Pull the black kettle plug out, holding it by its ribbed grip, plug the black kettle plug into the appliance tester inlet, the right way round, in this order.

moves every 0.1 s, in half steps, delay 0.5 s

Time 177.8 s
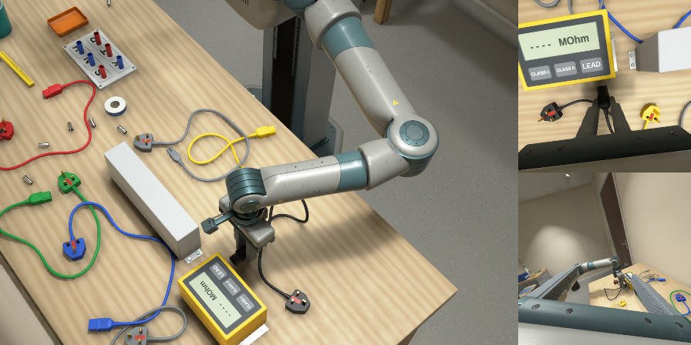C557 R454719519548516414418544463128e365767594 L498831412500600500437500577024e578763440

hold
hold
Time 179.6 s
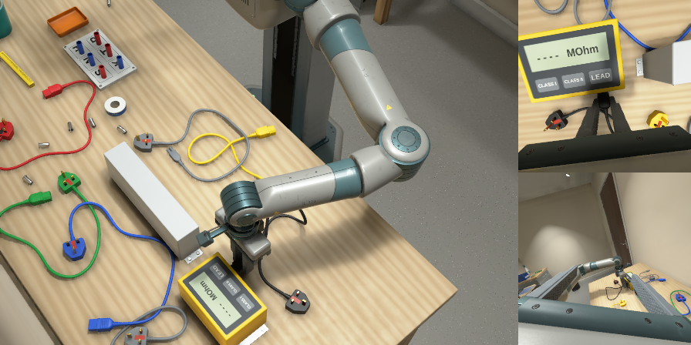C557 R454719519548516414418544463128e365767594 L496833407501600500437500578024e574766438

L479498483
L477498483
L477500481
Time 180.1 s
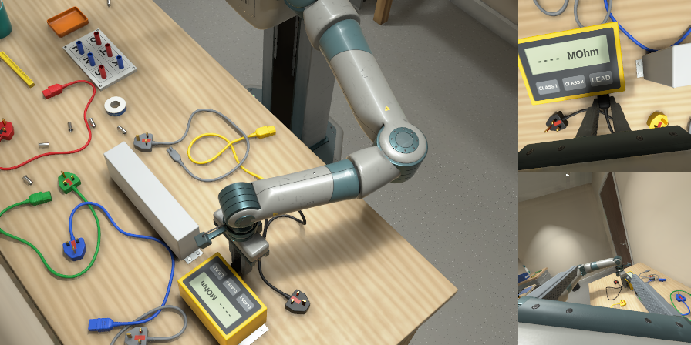C557 R454719519548516414418544463128e365768594 L494833406501600501437500578024e572767438

hold
hold
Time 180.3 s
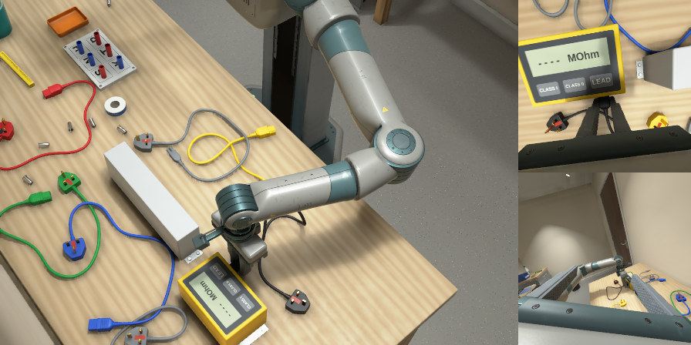C557 R455719519548516414418544463128e365768594 L494833406502600501437500578024e571767438

L490498493
L496498496
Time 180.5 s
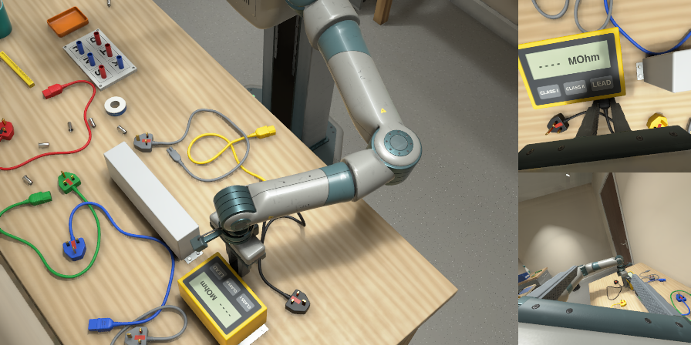C557 R455719519548516414418544463128e365768594 L493833405502600502437500578024e570768437

L502498502
L504498506
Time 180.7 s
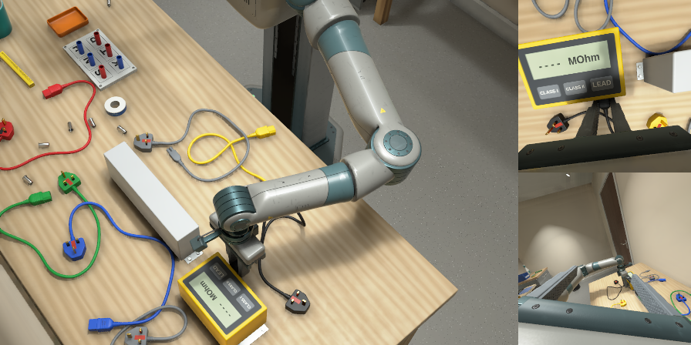C557 R455719519548516414418544463128e365768594 L493833405502600502437500578024e569768437

L504498506
hold
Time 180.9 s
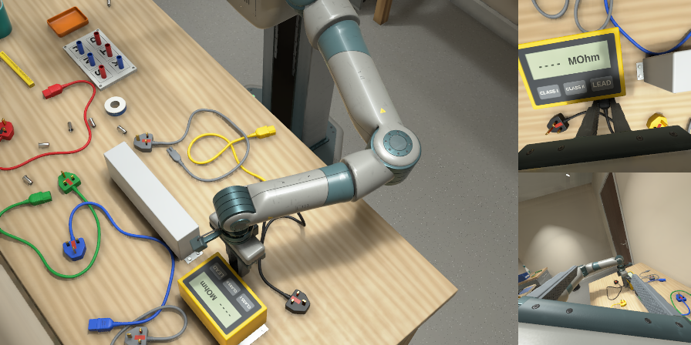C557 R455719519548516414418544463128e365768594 L493833405502600502437500578024e569768437

hold
L502498506500500500519
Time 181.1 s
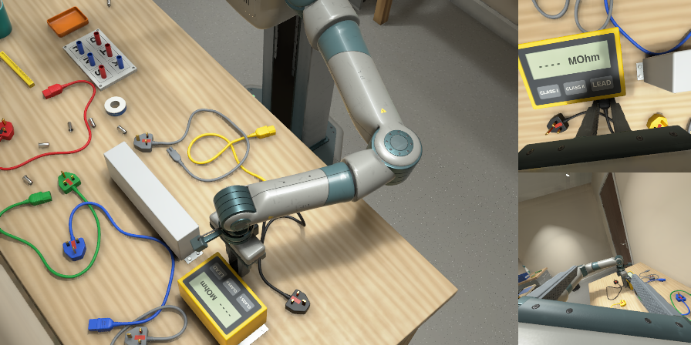C557 R454719519548516414418544463128e365768594 L493833405501600501437500578024e570768437

hold
hold
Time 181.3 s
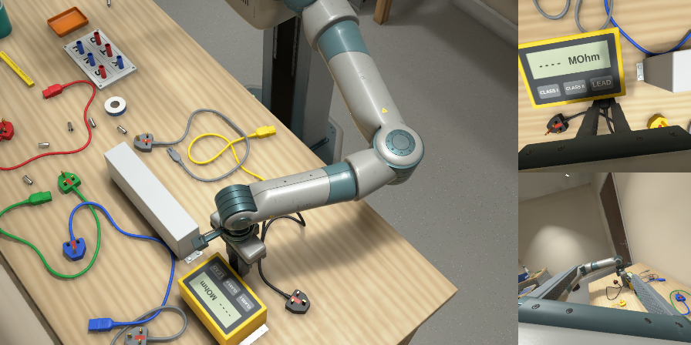C557 R454719519548516414418544463128e365768594 L493833405501600500437500578024e571767437

hold
L500492502
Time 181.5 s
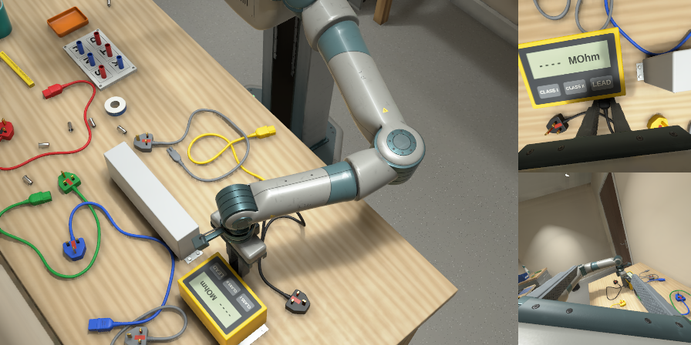C557 R454719519548516414418544463128e365768594 L493833405500600500437500578024e572767438

L500474502
L500452502498500502500
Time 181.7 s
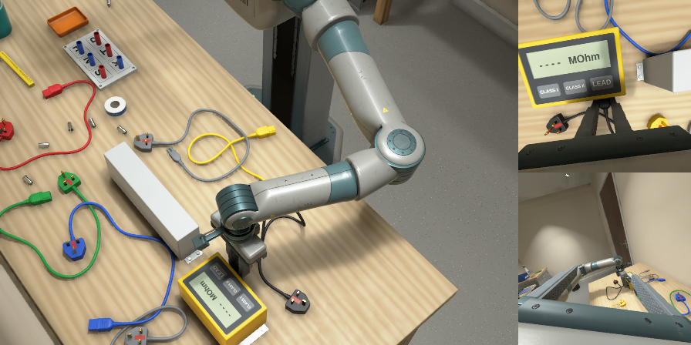C557 R454719519548516414418544463128e365767594 L494833405500600500437500577041e572767438

L500436502491500511500
L500432502483500519500
